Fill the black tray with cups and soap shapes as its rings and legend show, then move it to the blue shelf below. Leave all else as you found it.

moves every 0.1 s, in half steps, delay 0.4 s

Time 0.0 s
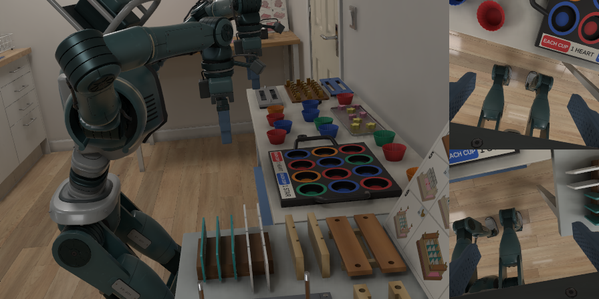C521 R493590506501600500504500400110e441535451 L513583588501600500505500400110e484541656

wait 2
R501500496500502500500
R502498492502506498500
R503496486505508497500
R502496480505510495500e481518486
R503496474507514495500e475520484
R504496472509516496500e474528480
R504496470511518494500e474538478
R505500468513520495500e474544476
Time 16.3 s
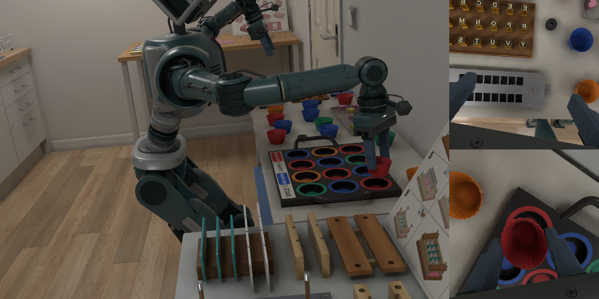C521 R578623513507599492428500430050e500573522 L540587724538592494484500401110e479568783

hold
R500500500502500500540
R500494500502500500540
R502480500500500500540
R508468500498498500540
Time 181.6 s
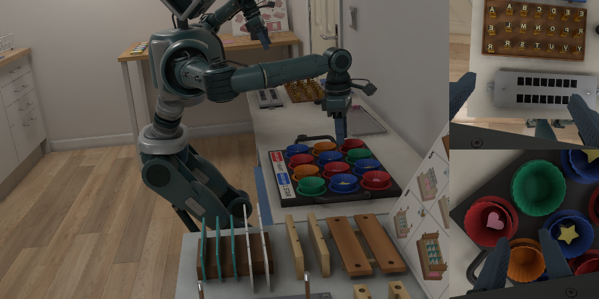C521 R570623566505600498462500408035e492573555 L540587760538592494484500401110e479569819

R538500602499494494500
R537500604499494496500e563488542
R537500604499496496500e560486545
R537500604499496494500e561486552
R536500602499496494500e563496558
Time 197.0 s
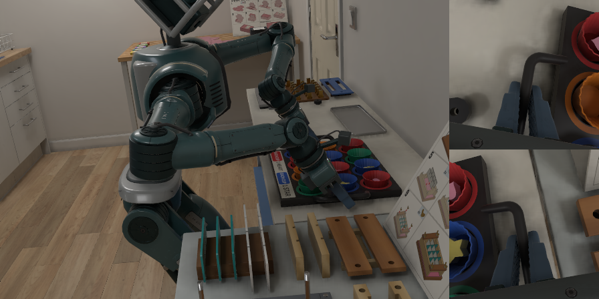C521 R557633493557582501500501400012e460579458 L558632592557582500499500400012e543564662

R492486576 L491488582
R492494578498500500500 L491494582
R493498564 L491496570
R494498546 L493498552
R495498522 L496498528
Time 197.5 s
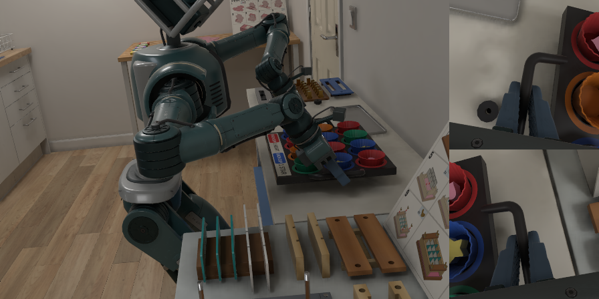C521 R556623502557582500500501400012e465578458 L557622601558582499499500400012e538558673

R499496506
hold
hold
B498501500
B491504500
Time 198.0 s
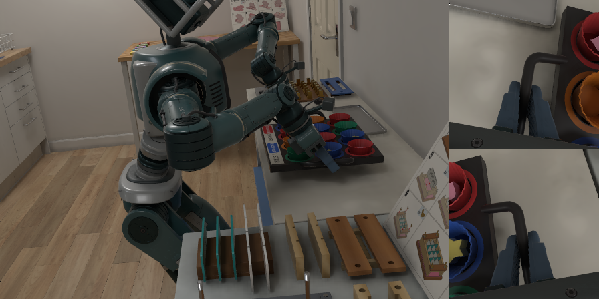C521 R555622518557582500500500400012e477577458 L555621616558582499499500400012e531559690

B481509500
L497496503500498500500 B471513500
B462517500
B454521500
B448524500
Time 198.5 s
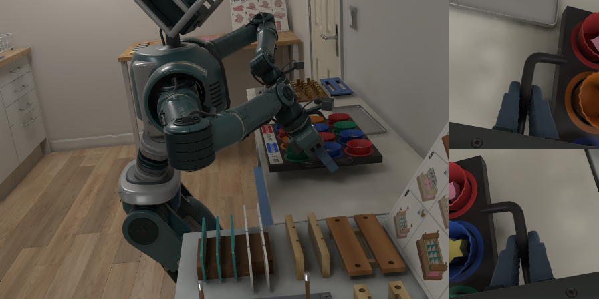C521 R554623518557582500500500400012e476577459 L554621617558582499499500400012e530559690

B443525500
R499496496 B440527499
B439528499
B440527500
B442526500
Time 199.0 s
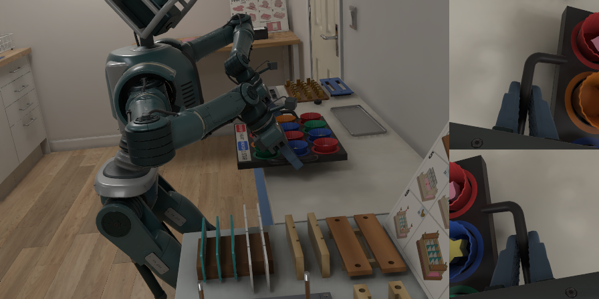C521 R532622528557582500500500400012e455577469 L532621627558582499499500400012e508559700

B446524500
B451522500
B458519500
B466515500
B475511500
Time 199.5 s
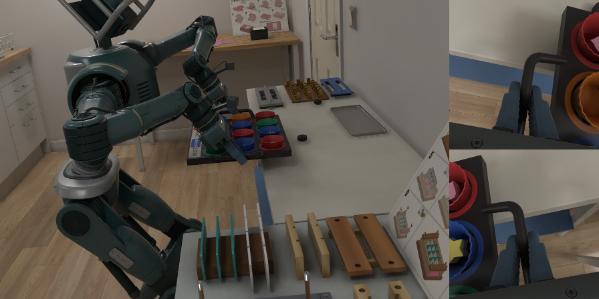C521 R499622543557582500500500400012e422577483 L499621641558582499498500400012e475559715

B485507500
hold
hold
hold
hold
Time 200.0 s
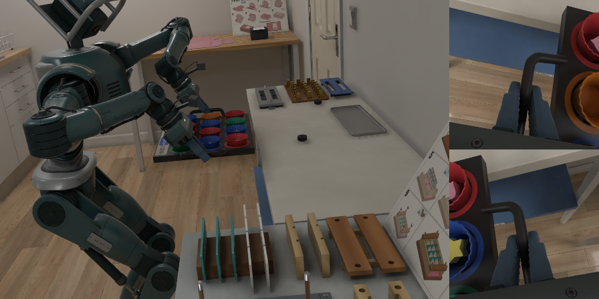C521 R477622552557582500500500400012e400577493 L478621651558582499498500400012e454559724

hold
hold
R500500500500500500500 L500500500500500500500
R500502500 L500502500
R500506500e498508500 L500506500e500508500
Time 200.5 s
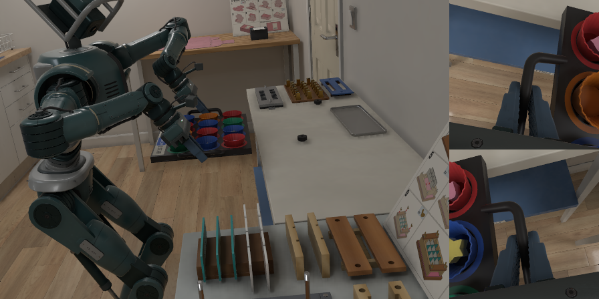C521 R477622553557582500500500400012e399577493 L477621651558582499498500400012e453559725

R498512500e498516500 L498514500e500514500
R498520500e498526500 L498522500e500522500
R498526500e498532500 L498526500e500530500
R500534500e498536500 L500534500e500536498
R500542500e500536500 L500542500e500540498
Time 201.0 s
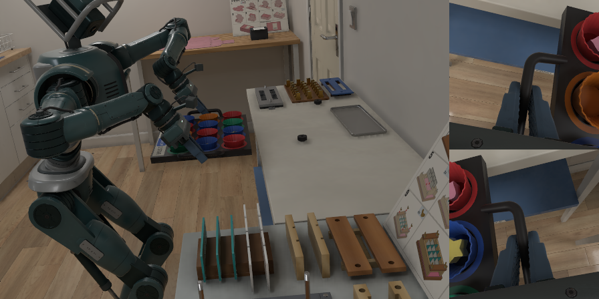C521 R476624553557582500500500400012e399577494 L477622652557582499498500400012e453560725

R500544500e500538500 L500544500e500542498
R500542500e498542500 L498544500e500544498
R498542500e498546500 L498542500e500544500
R498544500e498546500 L498542500e500544500
R498542500e498544500 L500540500e500542500
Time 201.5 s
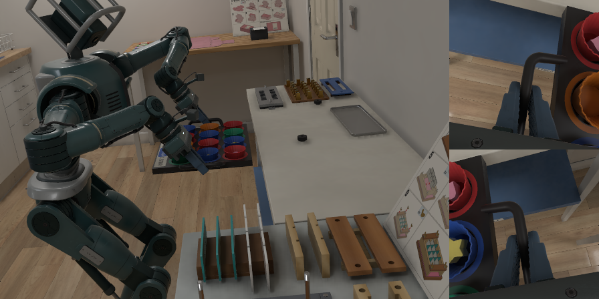C521 R476633553557582500500500400012e399586494 L477631652557582499498500400012e453568725

R500540500e500542500 L500540500e500540500
R500536500e500540500 L498538500e500538502
R498538500e500540500 L498538500e500540500
R498536500e500540500 L498536500e500540502
R498536502e500540500 L500536502e498538502
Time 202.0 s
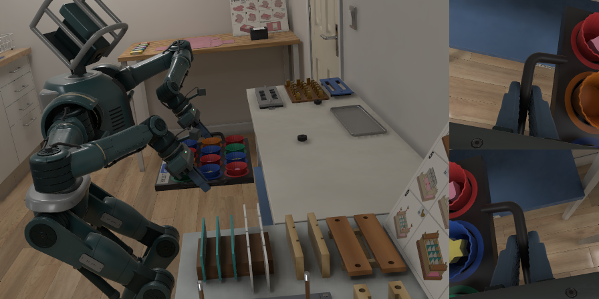C521 R476645553557582500500500400012e399598494 L477644651558582499498500400012e453581725

R500540502e500542500 L500540502e500540502
R500536500e500540500 L500536500e500536500
R500534500e498536500 L498534500e500536498
R498534500e498534500 L498534500e500534500
R498534500e500536500 L498534500e498534500
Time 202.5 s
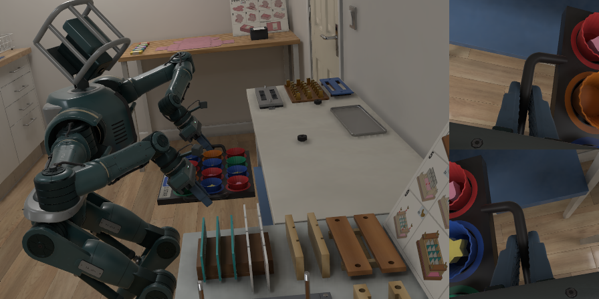C521 R476656553557582500500500400012e399609494 L477655651558582499498500400012e453592725

R500536500e500540500 L500536500e498538500
R500540500e500544500 L500540500e500542500
R500540500e500542500 L500538500e500542500
R498538500e500540500 L498538500e500540500
R498538500e500540500 L498540500e500540500
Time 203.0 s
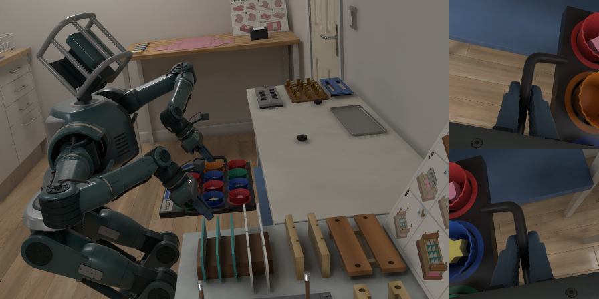C521 R476667553557582500500500400012e399619494 L476665651557582499498500400012e453602725

R498536500e500540500 L500538500e498538502
R500538500e500542500 L500538500e498540502
R500540500e500546500 L500540502e500544502
R500542502e500544500 L498542502e500542500
R498540500e500540500 L498540500e500540500
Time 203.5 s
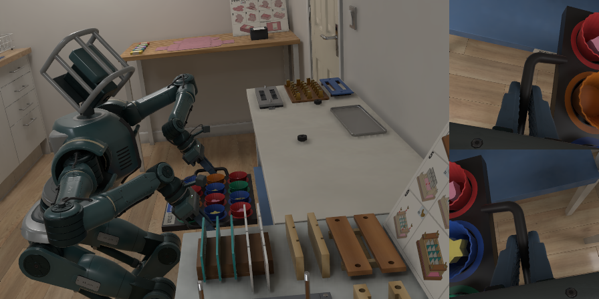C521 R476678553557582500500500400012e399631494 L476677651558582499498500400012e453613725

R500540500e500542500 L500540500e500542500
R500540500e500542500 L500540500e500542500
R500538500e500540500 L500538500e500540500
R500532500e500538500 L498532500e498536500
R498528500e498540500 L498526500e496532501
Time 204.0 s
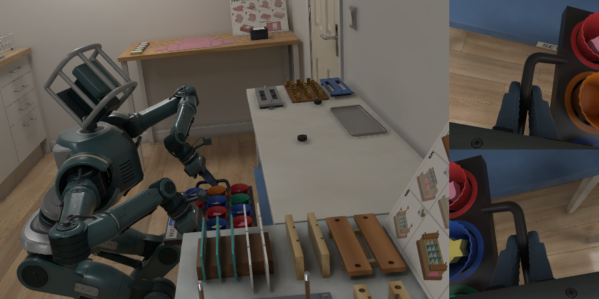C521 R476689553557582500500500400012e399642494 L476688651558582499499500400012e453625725

R498518500e500532500 L500518500e498524502
R498510500e500516500 L500510500e499516504
Le500504500
R500500500
hold
